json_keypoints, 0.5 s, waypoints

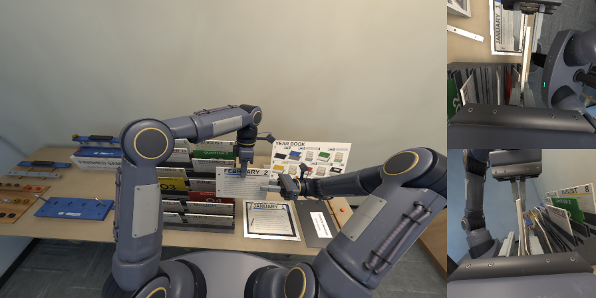R 387 -136 1071, 0 100 1, 94 0 -34, 28. L 406 -55 1119, -34 0 -94, -94 0 34, 5. Base. Camera 55 3 1594, 71 4 -70, 5 -100 0
{"right": {"points": [386.4, -256.1, 1070.0, 364.2, -136.1, 1079.5, 409.2, -136.0, 1062.9]}, "left": {"points": [446.6, -55.0, 1231.6, 394.2, -54.7, 1123.0, 417.3, -54.7, 1114.6]}, "base": [0.0, 0.0, 0.000]}

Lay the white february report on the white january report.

{"right": {"points": [386.4, -256.2, 1071.2, 377.4, -136.1, 1074.7, 396.1, -136.2, 1067.8]}, "left": {"points": [446.5, -55.1, 1232.0, 396.4, -54.7, 1122.5, 415.3, -54.7, 1115.7]}}
